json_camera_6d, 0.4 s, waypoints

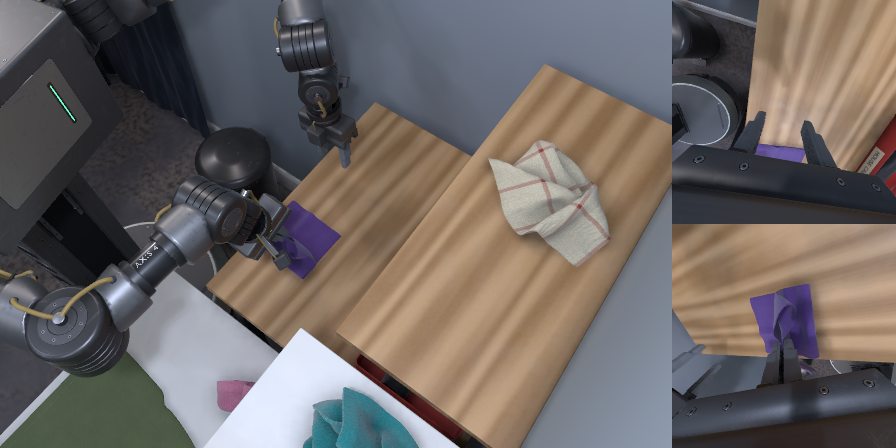R -107 19 1067, 27 14 95, -57 82 4, 3. L -3 -144 1157, 13 54 83, 78 46 -42, 50. Base. Camera 1842, -3 -47 -88
{"right": {"position": [-0.107, 0.019, 1.067], "rotation": [0.778, 0.551, -0.302, -0.568, 0.822, 0.038], "gripper": 0.003}, "left": {"position": [-0.003, -0.144, 1.157], "rotation": [0.608, -0.708, 0.359, 0.783, 0.458, -0.422], "gripper": 0.050}, "base": [0.000, 0.000, 0.000]}

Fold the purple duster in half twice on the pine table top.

{"right": {"position": [-0.134, 0.040, 1.038], "rotation": [0.786, 0.541, -0.299, -0.557, 0.830, 0.035], "gripper": 0.004}, "left": {"position": [-0.003, -0.144, 1.157], "rotation": [0.608, -0.709, 0.359, 0.783, 0.458, -0.422], "gripper": 0.050}, "base": [0.000, 0.000, 0.000]}
